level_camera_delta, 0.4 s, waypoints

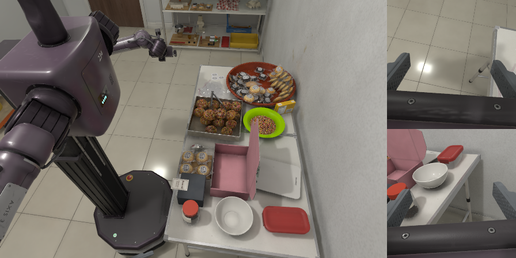R -134 767 92, 91 20 37, 36 9 -93, 110. L -180 688 1113, 0 65 76, 100 0 0, 110. Base. Camera 971, -2 77 64, 100 3 0

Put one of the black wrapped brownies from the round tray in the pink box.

R500500500 L500500500500500500500 B512612360
